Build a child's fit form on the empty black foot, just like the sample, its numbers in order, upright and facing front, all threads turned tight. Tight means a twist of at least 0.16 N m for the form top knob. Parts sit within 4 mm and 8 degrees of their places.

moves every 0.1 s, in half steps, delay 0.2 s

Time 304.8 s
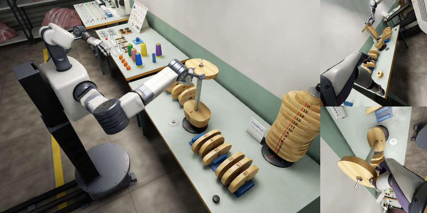C544 R536642459542504590495600497003t515540623i515571625m506544566r490540558l479540553e455620362 L388670563530594483418534546096t515512623i521394624m504394625r487393622l472396602e291683577

hold
Rm500501498r499501499l500501499
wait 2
R500510500r500502499l500501499
R497526500
R497550500
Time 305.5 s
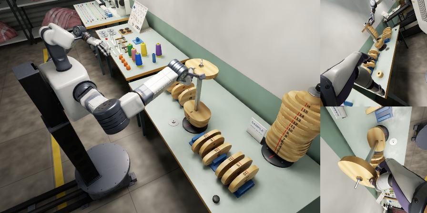C544 R536642459542504590495600497003t516539623i515571625m506545563r490542556l478542551e455620362 L388670563530594483418534546096t515512623i521394624m504394625r487393622l472396602e291683577

R499568498
R499582498502502499500
R499592498
R499592498
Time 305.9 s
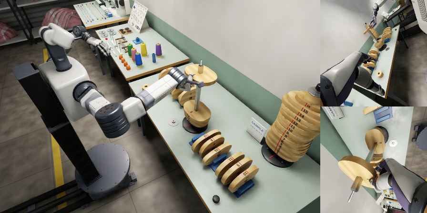C544 R536656459543504590496600498003t516539623i515571625m506545563r490543556l478542551e456625360 L388670563530594483418534546096t515512623i521394624m504394625r487393622l472396602e291683577

R498592497
R498592497500502500500
R499592498
R499592498
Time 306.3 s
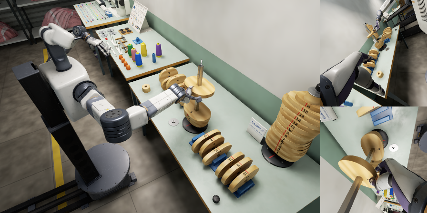C544 R535676458543503590496600498003t515540623i515571625m506545563r490543556l478542551e458630360 L388670563530594483418534546096t515512623i521394624m504394625r487393622l472396602e291683577

R498592497502502499500
R498588497
R498582497
R499570498
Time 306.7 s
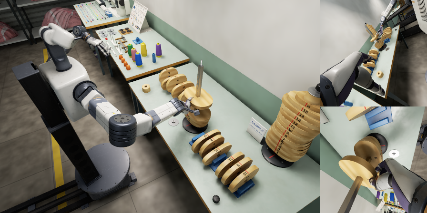C544 R535696458544502590497600500003t516540623i515571625m506545563r490543556l478542551e462638360 L388670563530594483418534546096t515512623i521394624m504394625r487393622l472396602e291683577

R499556498
R499540498
R499528498500502500500
R499514498
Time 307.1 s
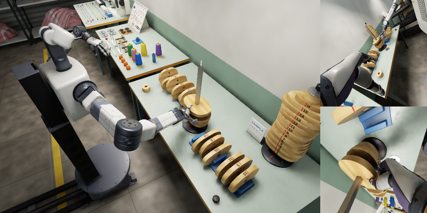C544 R535709458544502590497600500003t516540623i515571625m506545563r490543556l478542551e465645361 L388670563530594483418534546096t515512623i521394624m504394625r487393622l472396602e291683577

hold
hold
hold
Rt500510497i501489498
Rt500501500i500501500
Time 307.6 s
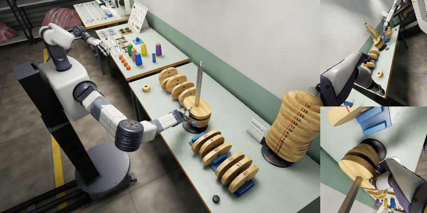C544 R535711458545502589497600500004t516539623i515570625m506545563r490543556l478542551e466646362 L387670563530594483418534546096t515512623i521394624m504394625r487393622l472396602e291683577

Rt500498500i500502500
Rt500498500i500503500
hold
hold
Ri500503500
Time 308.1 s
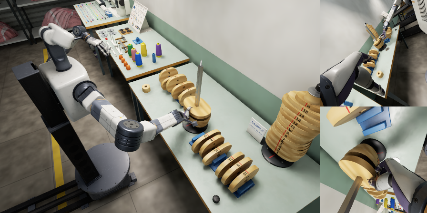C544 R535711458545502589497600500007t516536624i515571625m506545563r490543556l478542551e466646362 L387670563530594483418534546096t515512623i521394624m504394625r487393622l472396602e291683577

hold
Ri500504500
hold
Ri500505500
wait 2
Ri499506500
R496502498
R485502493
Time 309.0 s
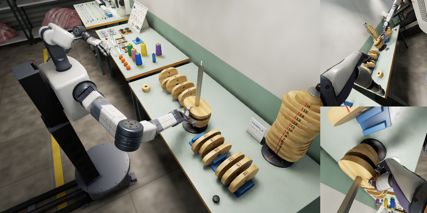C544 R535710458545502589497600500008t516536624i515572625m506545563r490543556l478542551e466645362 L387670563530594483418534546096t515512623i521394624m504394625r487393622l472396602e291683577

R476504487
R472500485
R472498485497498500500
R475496486493496497500t500498500i501497500m500500501
